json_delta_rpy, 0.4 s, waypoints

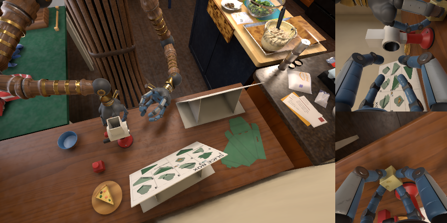R 603 -58 41, 20 0 -98, 92 33 19, 41, tips 0 -29 179, 29 0 180, 0 31 180, -30 0 180. L 655 115 160, 64 -77 0, -54 -45 -71, 57, tips 0 38 179, 38 0 179, 0 -38 179, -38 0 179. Base. Camera 1051 84 927, -44 16 -88, 29 96 3

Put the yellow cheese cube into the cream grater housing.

{"right": {"position": {"x": -2.6, "y": 0.2, "z": 12.8}, "grip": 0.13, "thumb": {"thumb_x": 0.0, "thumb_y": 6.4, "thumb_z": -3.3}, "index": {"index_x": -5.9, "index_y": 0.0, "index_z": -4.6}, "middle": {"middle_x": -0.1, "middle_y": -7.8, "middle_z": -4.5}, "ring": {"ring_x": 9.4, "ring_y": 0.1, "ring_z": -4.3}}, "left": {"position": {"x": 0.2, "y": 0.0, "z": 0.0}, "rotation": {"roll": 0.1, "pitch": 0.0, "yaw": 0.0}, "index": {"index_x": 0.3, "index_y": 0.0, "index_z": 0.1}, "middle": {"middle_x": -0.1, "middle_y": 0.3, "middle_z": 0.2}, "ring": {"ring_x": 0.2, "ring_y": -0.1, "ring_z": 0.0}}, "base": {"forward": 0.1, "left": 0.1, "turn_left": 0.0}}
